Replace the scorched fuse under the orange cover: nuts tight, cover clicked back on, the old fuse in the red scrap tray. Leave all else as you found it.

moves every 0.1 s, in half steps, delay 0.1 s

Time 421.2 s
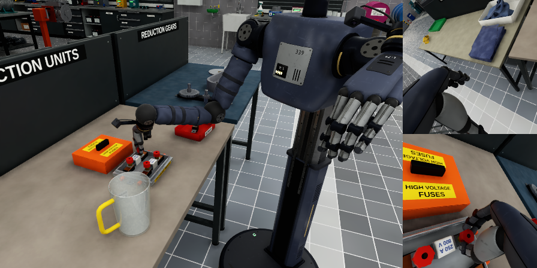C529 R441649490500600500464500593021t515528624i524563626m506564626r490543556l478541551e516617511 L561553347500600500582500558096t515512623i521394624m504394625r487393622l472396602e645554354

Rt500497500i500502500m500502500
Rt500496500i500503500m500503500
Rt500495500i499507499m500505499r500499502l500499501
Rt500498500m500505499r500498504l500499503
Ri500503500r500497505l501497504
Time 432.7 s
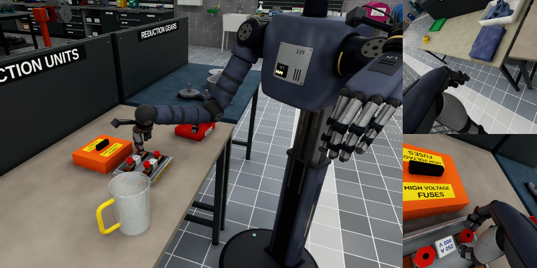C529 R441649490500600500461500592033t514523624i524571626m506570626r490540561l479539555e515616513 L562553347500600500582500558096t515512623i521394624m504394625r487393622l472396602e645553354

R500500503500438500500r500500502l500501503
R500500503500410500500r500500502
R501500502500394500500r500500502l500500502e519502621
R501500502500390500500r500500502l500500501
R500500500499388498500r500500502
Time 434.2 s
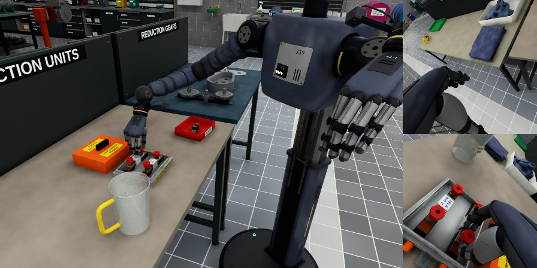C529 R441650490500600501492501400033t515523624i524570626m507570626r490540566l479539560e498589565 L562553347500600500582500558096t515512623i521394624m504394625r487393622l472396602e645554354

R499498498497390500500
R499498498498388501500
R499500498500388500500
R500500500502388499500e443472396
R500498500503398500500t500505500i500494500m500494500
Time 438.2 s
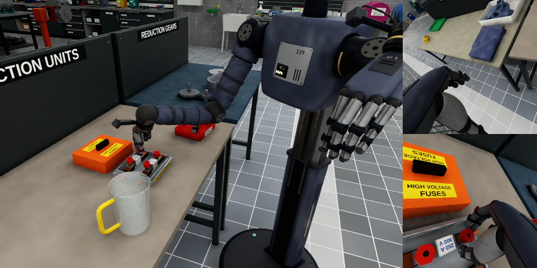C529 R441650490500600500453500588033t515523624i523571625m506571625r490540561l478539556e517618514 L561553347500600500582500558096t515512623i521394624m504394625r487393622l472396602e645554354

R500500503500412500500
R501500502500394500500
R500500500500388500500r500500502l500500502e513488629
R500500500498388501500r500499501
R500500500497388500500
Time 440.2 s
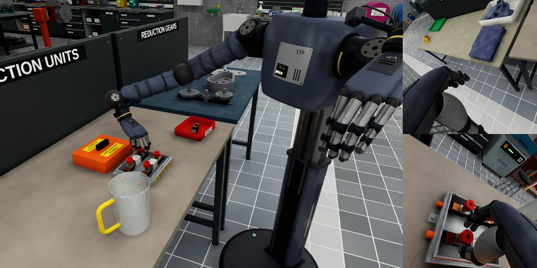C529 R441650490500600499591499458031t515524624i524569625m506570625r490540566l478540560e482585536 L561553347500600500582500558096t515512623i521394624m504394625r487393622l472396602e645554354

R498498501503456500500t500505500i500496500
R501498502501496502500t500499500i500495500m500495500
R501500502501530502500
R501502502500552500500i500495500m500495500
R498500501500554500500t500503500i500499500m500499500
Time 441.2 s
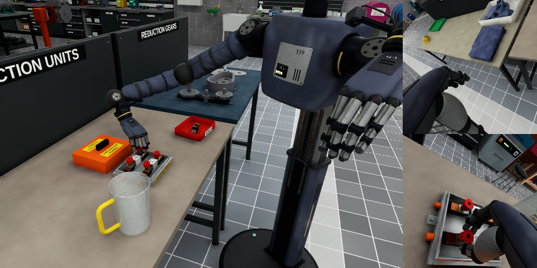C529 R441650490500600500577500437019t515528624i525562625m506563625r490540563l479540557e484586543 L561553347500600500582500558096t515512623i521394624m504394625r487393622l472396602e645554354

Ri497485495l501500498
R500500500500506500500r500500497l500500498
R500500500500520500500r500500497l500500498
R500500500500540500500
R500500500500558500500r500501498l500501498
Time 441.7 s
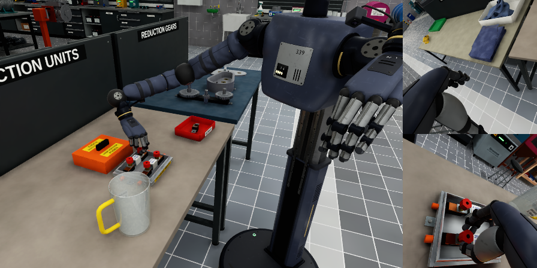C529 R441650490500600501567500426019t515528624i524561625m507563625r490540559l479540554e486587547 L561553347500600500582500558096t515512623i521394624m504394625r487393622l472396602e645554354

R500500500498566501500
R501500502498570501500
R501500502500560500500t504530488r499501499l500501498
R500500500500542500500
R500500500500528500500
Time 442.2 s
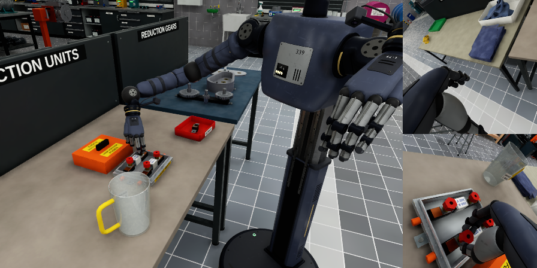C529 R441650490500600500519500402019t514528624i524561625m507563625r490542557l478542551e494588560 L561553347500600500582500558096t515512623i521394624m504394625r487393622l472396602e645554354

R500500500500500500500r500501499
hold
hold
hold
hold
R500500500500502500500
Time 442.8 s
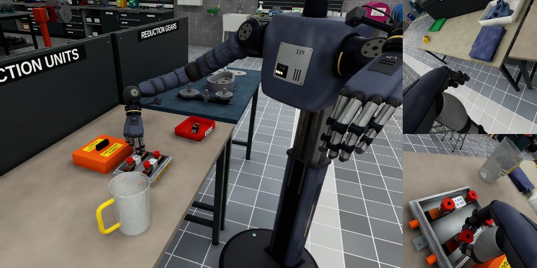C529 R441650490500600500519500402019t515528624i524562625m507563625r490542556l478542551e494588560 L561553347500600500582500558096t515512623i521394624m504394625r487393622l472396602e645554354

R500500500500514500500
R500500500500528500500
R501500502500534500500
R500500500500532500500
R502500499500520500500
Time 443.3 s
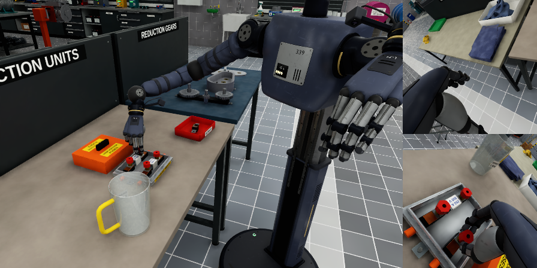C529 R441650490500600500496500400019t515528624i524561625m507563625r490542556l478542551e497588565 L562553347500600500582500558096t515512623i521394624m504394625r487393622l472396602e645554354

hold
Rt505530488
R500500500500500500500
R500500500500502500500
R503500500500516500500
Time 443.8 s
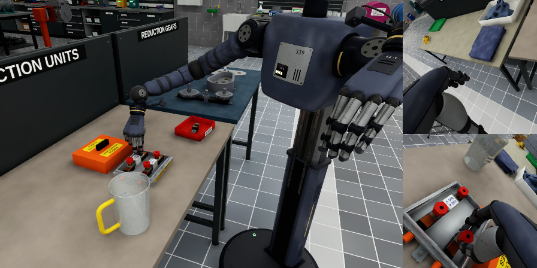C529 R441650490500600500493500400019t515528624i524562625m507563625r490542556l478542551e497588566 L561553347500600500582500558096t515512623i521394624m504394625r487393622l472396602e645554354

R503500500500528500500
R501500502500534500500
R501500502500534500500
R502500499500522500500
hold
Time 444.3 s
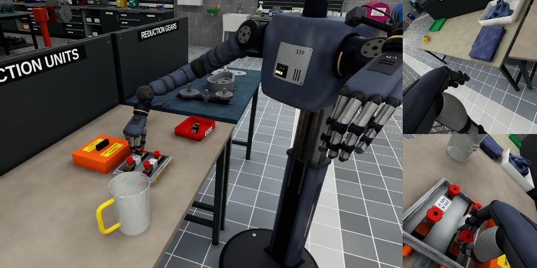C529 R441650490500600500467500405019t515528624i524562625m507563625r490542556l478542551e500587570 L561553347500600500582500558096t515512623i521394624m504394625r487393622l472396602e645554354

hold
R502500499500512500500
R503500500500528500500
R503500500500546500500
R503500500502560499500
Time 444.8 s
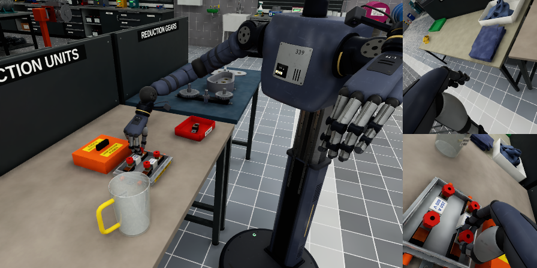C529 R441650490500600500450500414019t515528624i525562625m507563625r490542556l478542551e502587571 L561553347500600500582500558096t515512623i521394624m504394625r487393622l472396602e645554354

R503500500500566500500
R503500500500566500500
R502500499500566500500
R502500499501568502500
R502500499501568502500
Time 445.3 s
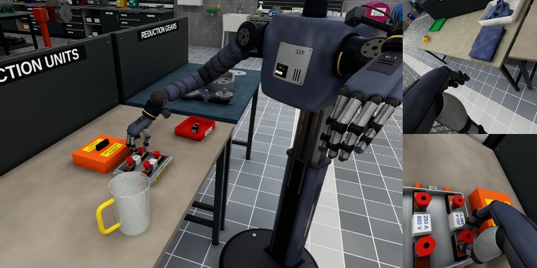C529 R441650490500600500410500457019t515529624i525562625m507563625r490542556l478542551e509598567 L561553347500600500582500558096t515512623i521394624m504394625r487393622l472396602e645554354

R502500499500566500500t506530488i497485494m498484493
R502500499500566500500
R500500500500498500500
hold
hold
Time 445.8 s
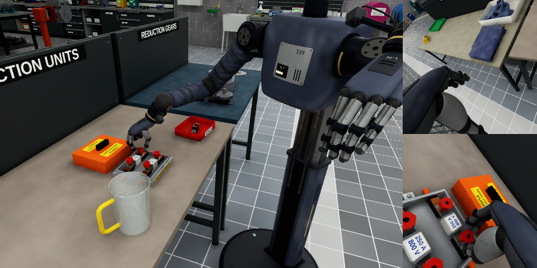C529 R441650490500600499402499479019t516529624i525562625m506562625r490542556l478542551e512604562 L561553347500600500582500558096t515512623i521394624m504394625r487393622l472396602e645554354

hold
hold
R502500499500514500500
R502500499500528500500
R502500499500536500500
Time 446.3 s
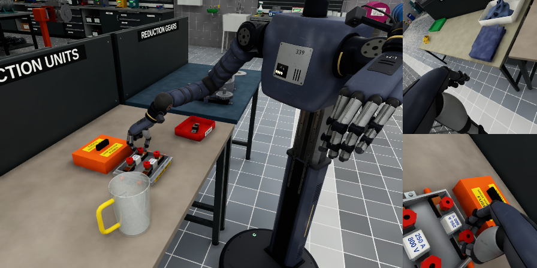C529 R441650490500600499401500488019t514529624i525562625m506563625r490542556l478542551e513606559 L561553347500600500582500558096t515512623i521394624m504394625r487393622l472396602e645554354

R500498500500534500500
R500498500500522500500
hold
Rt510530488i496485494
hold
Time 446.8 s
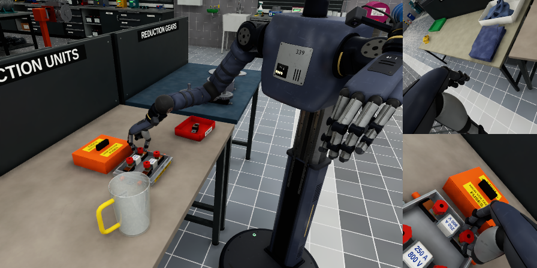C529 R441650490499600499400499504019t513529624i525561625m506563625r490542556l478542551e514609554 L561553347500600500582500558096t515512623i521394624m504394625r487393622l472396602e645554354

hold
hold
hold
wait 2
R501498502500520500500
R501498502500536500500
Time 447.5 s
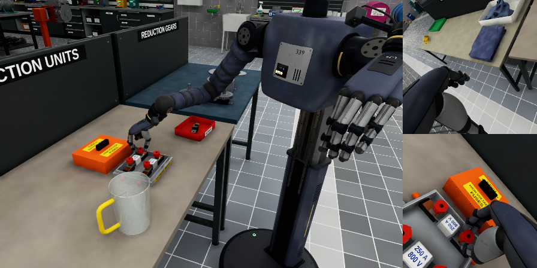C529 R441650490499600499400500509019t514529624i524562625m506563625r490542556l478542551e514610553 L561553347500600500582500558096t515512623i521394624m504394625r487393622l472396602e645554354

R500498500500544500500e499518456
R501498502500542500500
R501498502500526500500t511530488
R500498503502510499500
hold
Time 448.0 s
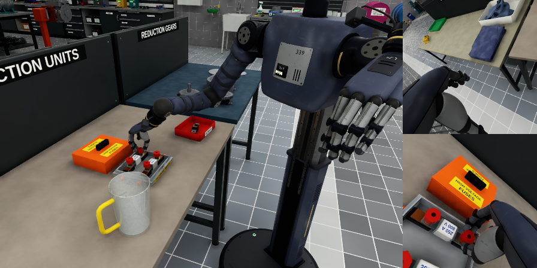C529 R441650490499600499406500535019t512529624i524561625m506564626r490542556l478542551e514613545 L561553347500600500582500558096t515512623i521394624m504394625r487393622l472396602e645554354

hold
Rt510523492i498489496m499487494
R501496504t504508498i499496499m500495498
Rt500499500i500501500m500501500
R501494504t500498500i500502500m500502500
R503480503t500497500i500503500m500503500
R500464503t500497500i499504500m500504500
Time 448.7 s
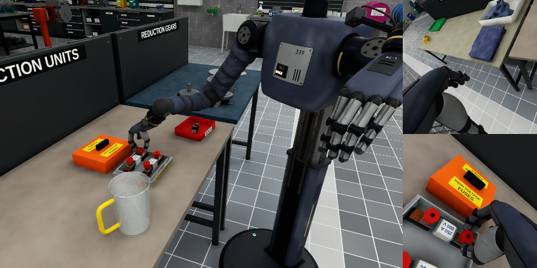C529 R441648490500600500407500536024t512526624i525564625m506566626r490542556l478542551e514613545 L561553347500600500582500558096t515512623i521394624m504394625r487393622l472396602e645554354

R493442501t502496500i499506500m500504500r500500503l500499504
R479430500t503501500i500502500m500500499r500499504l500499503
R446448504r500500505l501498506
R413478509502498499500m500498500r500500504l500500503
R396494510r500500504l500500503
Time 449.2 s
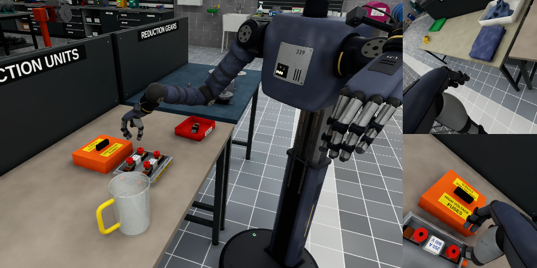C529 R430635491500600500406500535027t514526624i524567625m506568625r490542561l478540556e505609541 L562553347500600500582500558096t515512623i521394624m504394625r487393622l472396602e645554354

R393498510r500500502l500500502
R397500512r500500502
R404500511
R427500507r500499501l500500501
R451500505r500499501
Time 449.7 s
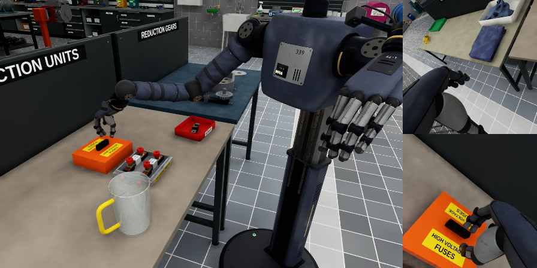C529 R405635494501600500406501535026t514526624i524567625m506567625r490542564l478540558e492600532 L561553347500600500582500558096t515512623i521394624m504394625r487393622l472396602e645554354

R476500502
Rr500499501
Rl501499501
hold
hold
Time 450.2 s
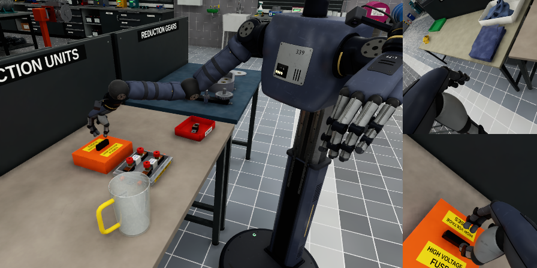C529 R402635494500600500406500535026t514526624i524567625m506567625r490540566l479539559e491599531 L562553347500600500582500558096t515512623i521394624m504394625r487393622l472396602e645554354

hold
hold
R499502498
hold
R500500500
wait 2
R501516502500502500500e500500503
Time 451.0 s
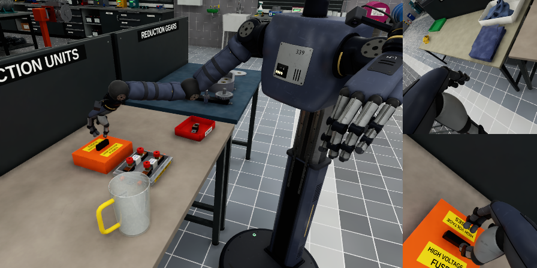C529 R401635494500600500406500535026t514526624i524567625m506567625r490540566l479539560e491599531 L561553347500600500582500558096t515512623i521394624m504394625r487393622l472396602e645554354

R503532503500506500500t501503500i500497500m500495499
R503540503500506500500t501504500i500496500m500495499
R502540499500504500500i500496500m500495500
R502534499t500503500i500496500m500496500
R500524500t500503500i500496500m500496500
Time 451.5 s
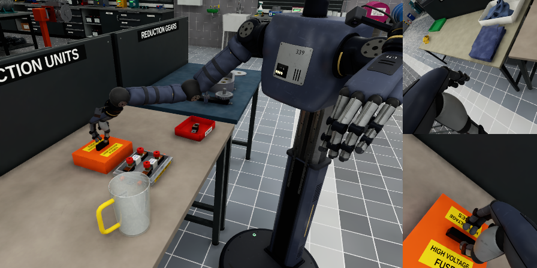C529 R402644494500600500408500538018t515530624i524563625m506562625r490540566l479539560e492600530 L561553347500600500582500558096t515512623i521394624m504394625r487393622l472396602e645554354

R501514502i499495500m500501500
Rt500503500i499495500
Rt500499500i499500500m501500500
R500500500t501509497i499496498m500494498r500500499l500500499
Rt502520493i498491496m500489496r500500497l500500497
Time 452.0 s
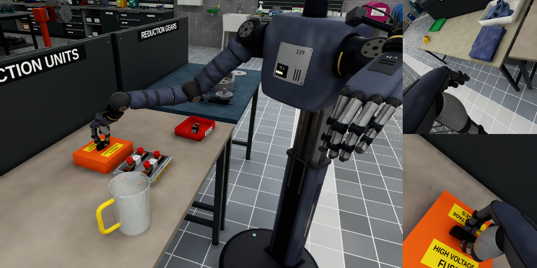C529 R402646494500600500408500538014t515531624i523559626m506561625r490540566l479539559e493601529 L562553347500600500582500558096t515512623i521394624m504394625r487393622l472396602e645554354

Rt503527489i498487495m499487494l501500497
R500496500t503525490m499489495r500500497
R500478500i498487495m499488495r500500497l501501498
R500456500l501501498
R503426500r500500497l500500498
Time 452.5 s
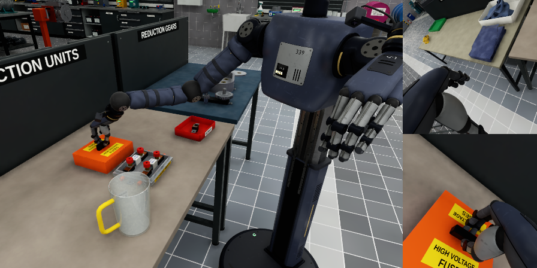C529 R402644494500600500408500538010t515534623i523559625m506559625r490540562l479540556e492600530 L561553347500600500582500558096t515512623i521394624m504394625r487393622l472396602e645554354

R513410497500498500500r500500497l500500498
R544424484500496500500
R578454471r500501497l500501498e520516520
R596482465500498500500
R601494464
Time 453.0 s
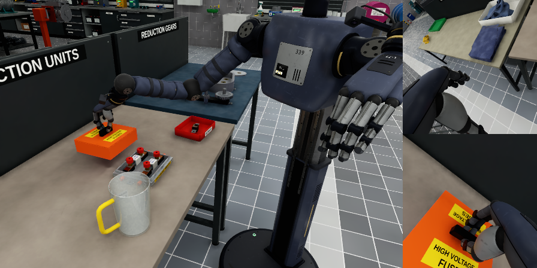C529 R413627490499600500407499537010t515534623i523558625m506558625r490540558l479540553e495602534 L561553347500600500582500558096t515512623i521394624m504394625r487393622l472396602e645554354

R604502461502498499500t502524490m499488494r499501499l500501499
R602502460502496499500
R601502461
R592506466r500502499
R564518477
